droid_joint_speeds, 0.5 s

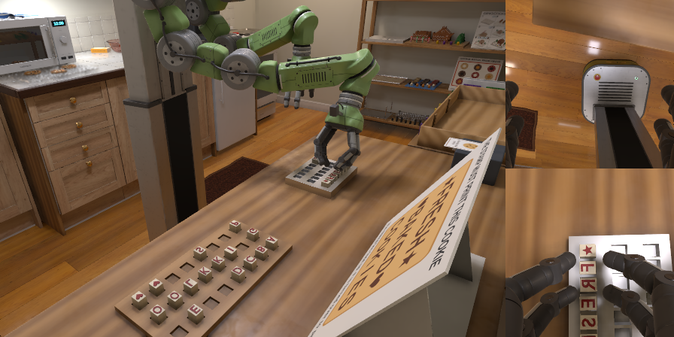R joints -18 18 44 36 99 141 -34, 564 -151 72, -7 -46 -88, -99 16 0, 24, tips 18 -20 147, 18 20 147, -18 20 147, -18 -20 146. L joints -3 -60 90 85 113 156 -153, 344 182 127, 0 0 -100, 0 -100 0, 126, tips 18 74 147, 18 -74 147, -18 -74 147, -18 74 147. Torso joints 765. Base. Camera 773 -978 486, -42 78 -46, 89 46 -2

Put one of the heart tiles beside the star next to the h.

[0.37, -0.57, 0.42, 0.31, -0.03, -0.05, -0.39, 0.81, 0.000, 0.000, 0.000, 0.000, 0.000, 0.000, 0.000, 0.000, 0.000, 0.000, 0.000, 0.000, 0.00, 0.00, 0.00, 0.00, 0.00, 0.00, 0.00, 0.00, 0.000, 0.000, 0.000, 0.000, 0.000, 0.000, 0.000, 0.000, 0.000, 0.000, 0.000, 0.000, 0.000, 0.000, 0.000, 0.000]
